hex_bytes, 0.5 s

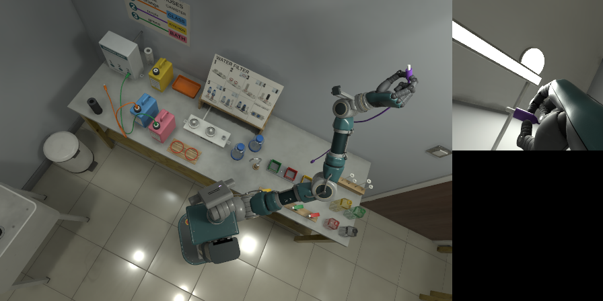R 612 575 463, 50 -73 48, 3 -53 -85, 1, tips 19 36 105, 18 60 107, 7 45 63, -10 43 56, -22 42 51. Base. Camera 2400, 12 94 33, 99 -12 0

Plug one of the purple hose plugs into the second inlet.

829E425DC6E999857EFFF800800800800800800800800800800800800800800800800800800
